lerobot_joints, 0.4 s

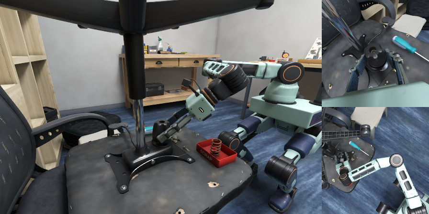R joints 40 87 90 100 45 -92 92, 703 -31 627, 61 -41 -67, -54 -84 1, 67. Torso joints 26. Base. Camera 943 390 886, -45 -83 -33, -88 47 0
{"j1.pos": 39.7, "j2.pos": 87.0, "j3.pos": 89.6, "j4.pos": 100.1, "j5.pos": 45.4, "j6.pos": -92.5, "j7.pos": 92.3, "grip.pos": 48, "t1.pos": 26.2, "forward.pos": 0.0, "left.pos": 0.0, "turn_left.pos": 0.0}

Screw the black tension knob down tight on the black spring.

{"j1.pos": 37.9, "j2.pos": 87.0, "j3.pos": 89.6, "j4.pos": 98.1, "j5.pos": 45.4, "j6.pos": -94.5, "j7.pos": 94.7, "grip.pos": 56, "t1.pos": 26.3, "forward.pos": 0.1, "left.pos": 0.1, "turn_left.pos": 0.0}
